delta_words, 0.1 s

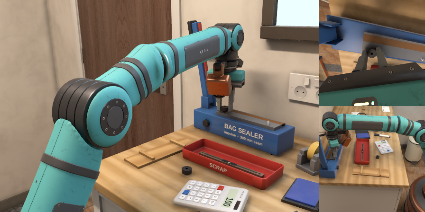R 203 318 1003, 0 100 0, 90 0 -44, 26. Base. Camera 417, -1 29 96, 100 4 0

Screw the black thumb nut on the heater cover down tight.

R right 0 ccw 23 open 15 B500500500
